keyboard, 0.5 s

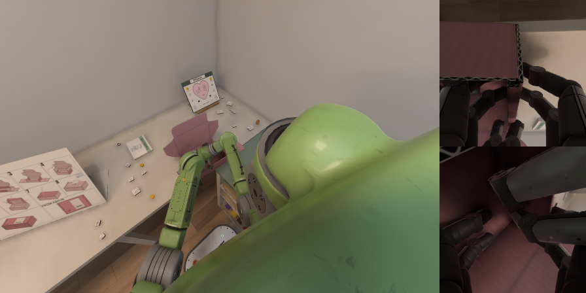R -157 694 393, -77 63 -8, -59 -76 -27, 68, tips 19 -32 146, 18 52 146, -18 34 146, -18 -35 147. L -166 706 341, -26 91 32, -80 -1 -60, 8, tips 18 13 144, 18 -12 142, -18 -12 144, -18 12 145. Base. Head -41 54. Camera 736, 0 81 58, 100 0 0

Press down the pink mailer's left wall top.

R> x15 thumb -1 -3 1 index 0 -12 -5 L> r2 x8 index 0 2 -1 middle 0 2 -1
